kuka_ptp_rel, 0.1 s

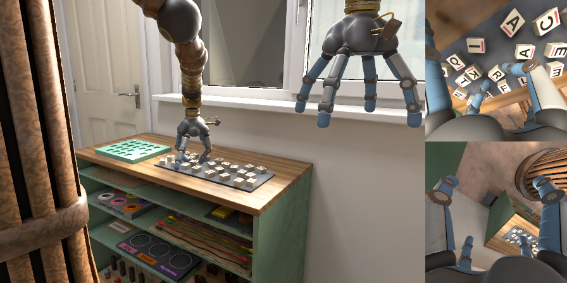R joints 87 87 -121 132 66 -70 -40, 416 -417 320, 0 0 -100, 0 100 0, 195, tips 0 -110 179, 109 0 179, 0 109 179, -109 0 179. L joints -59 52 122 90 -48 -65 64, 535 227 35, -1 0 -100, 43 -90 0, 42, tips 0 31 179, 146 0 158, 0 -31 179, -146 0 158. Torso joints 621. Base. Camera -180 -648 419, 66 70 -26, 73 -69 -1

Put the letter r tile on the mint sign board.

L: PTP_REL {A1 -0.06, A2 -0.06, A3 0.10, A4 -0.08, A5 0.08, A6 0.10, A7 0.02}
L: GRIP(35.2)
L: SET_thumb({thumb_x 0.0, thumb_y -2.0, thumb_z 0.0})
L: SET_middle({middle_x 0.0, middle_y 2.0, middle_z 0.0})
